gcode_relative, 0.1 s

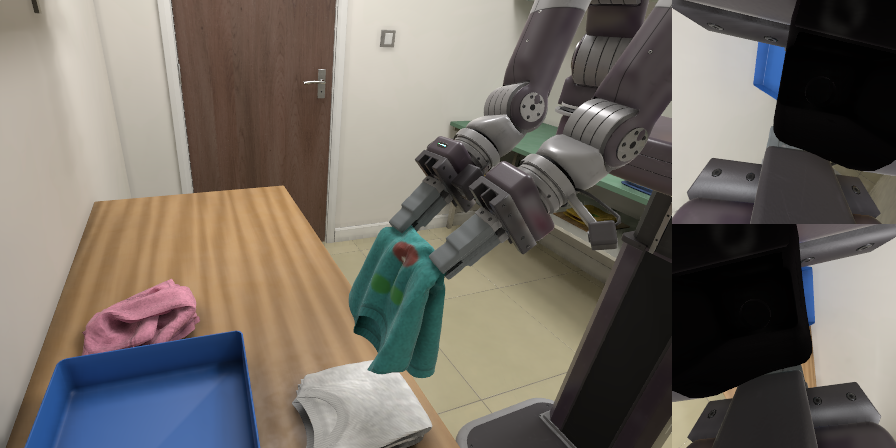R 591 -21 1077, 74 7 -67, 68 -1 74, 6. L 594 79 1079, 74 -10 -67, -67 0 -74, 4. Base. Camera 876 396 1326, -36 -82 -45, -93 38 5

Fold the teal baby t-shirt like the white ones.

T1 G91 G1 X13.5 Y0.0 Z-5.0 A0.0 B-0.4 C0.1 S7.1
T2 G91 G1 X13.5 Y0.0 Z-5.0 A0.1 B-0.7 C0.0 S1.4
